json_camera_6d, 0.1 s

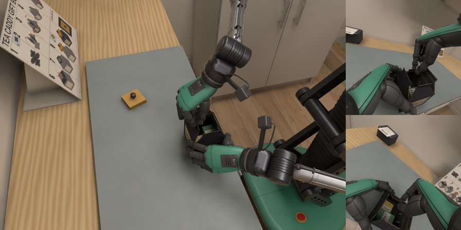R 59 19 784, 11 61 78, -96 28 -9, 0, tips 15 35 125, 17 52 126, 6 43 74, -10 40 67, -22 39 60. L 97 70 805, -19 -26 95, 97 -20 14, 94, tips 16 10 124, 21 -100 125, 5 -98 125, -12 -98 122, -28 -93 108. Base. Camera 742, -2 -63 -77
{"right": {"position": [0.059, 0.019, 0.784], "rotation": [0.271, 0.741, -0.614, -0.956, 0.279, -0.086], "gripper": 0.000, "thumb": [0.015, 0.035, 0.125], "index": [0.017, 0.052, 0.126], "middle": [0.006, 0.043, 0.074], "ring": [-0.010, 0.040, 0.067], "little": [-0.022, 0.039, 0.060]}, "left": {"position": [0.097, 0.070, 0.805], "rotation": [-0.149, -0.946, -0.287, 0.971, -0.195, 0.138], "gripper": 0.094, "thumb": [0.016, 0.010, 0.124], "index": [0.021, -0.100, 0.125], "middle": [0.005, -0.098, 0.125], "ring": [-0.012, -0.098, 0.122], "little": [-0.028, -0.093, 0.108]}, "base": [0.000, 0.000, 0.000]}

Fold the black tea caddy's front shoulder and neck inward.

{"right": {"position": [0.058, 0.019, 0.784], "rotation": [0.271, 0.740, -0.615, -0.957, 0.278, -0.087], "gripper": 0.009, "thumb": [0.015, 0.029, 0.125], "index": [0.015, 0.065, 0.126], "middle": [0.006, 0.043, 0.074], "ring": [-0.010, 0.040, 0.067], "little": [-0.021, 0.038, 0.060]}, "left": {"position": [0.098, 0.073, 0.808], "rotation": [-0.158, -0.945, -0.285, 0.971, -0.201, 0.130], "gripper": 0.079, "thumb": [0.014, -0.006, 0.128], "index": [0.020, -0.090, 0.127], "middle": [0.004, -0.089, 0.125], "ring": [-0.012, -0.097, 0.122], "little": [-0.028, -0.093, 0.108]}, "base": [0.000, 0.000, 0.000]}
